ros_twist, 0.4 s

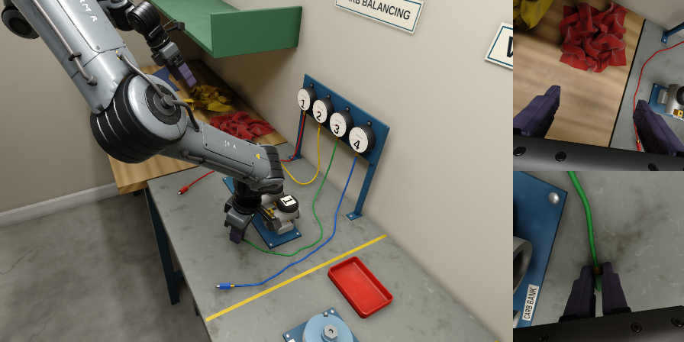R 341 -327 834, -9 14 -99, -83 -56 0, 14. L 384 164 1069, 44 -11 -89, 12 -98 18, 94. Base. Camera 92 -834 1506, 39 67 -63, 88 -47 4

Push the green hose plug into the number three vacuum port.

right_twist: {linear: {x: 0.007, y: -0.002, z: 0.078}, angular: {x: -0.15, y: -0.28, z: 0.15}}
right_gripper: {position: 0.000}
left_twist: {linear: {x: 0.000, y: 0.000, z: 0.000}, angular: {x: 0.00, y: 0.00, z: 0.00}}
left_gripper: {position: 0.094}
cmd_vel: {linear: {x: 0.000, y: 0.000}, angular: {z: 0.000}}
